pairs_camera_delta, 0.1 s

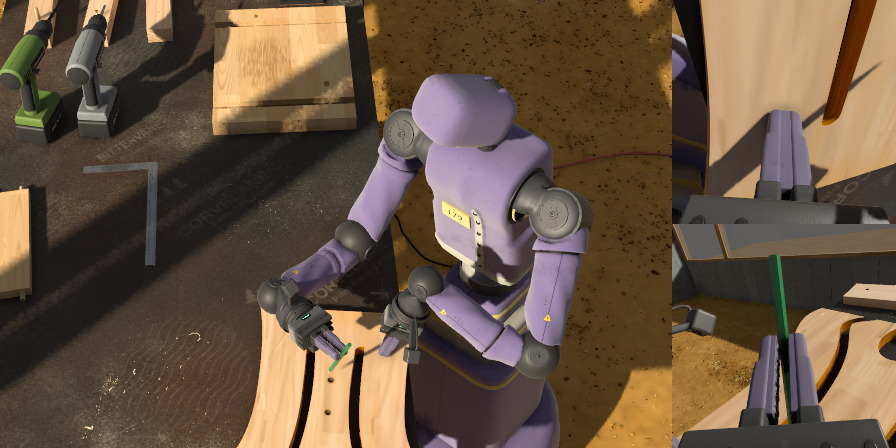R 2 216 1884, 63 48 -60, -77 50 -41, 6. L 91 229 2015, -37 70 61, -93 -33 -18, 0. Camera 2361, 0 -69 -73

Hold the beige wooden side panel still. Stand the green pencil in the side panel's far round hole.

R: position x=+3 y=+1 z=+7 rotation rx=-4.3 ry=+0.0 rz=-1.6 grip=-6 | L: position x=+0 y=+2 z=+3 rotation rx=+0.0 ry=+0.1 rz=-0.2
